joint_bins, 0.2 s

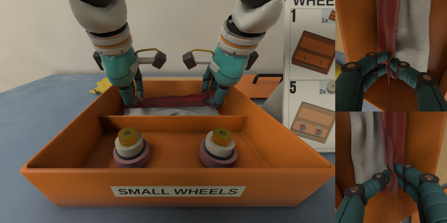R joints 88 52 -85 114 56 -74 89, 496 -112 53, 47 0 -88, 88 0 47, 0, tips 0 -6 146, 12 7 148, -12 8 147. L joints 124 38 -127 112 -114 43 -68, 495 86 54, 47 0 -88, -88 -1 -47, 0, tips 0 5 147, 12 -11 148, -12 -10 148. Torso joints 482. Base. Head 0 32. Camera 198 0 199, 85 0 -53, 0 -100 0

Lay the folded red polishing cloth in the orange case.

127 128 128 129 129 127 128 0 128 128 128 128 128 128 128 128 128 128 128 128 127 135 126 123 0 128 128 128 128 128 128 128 128 128 128 128 128 128 128 128
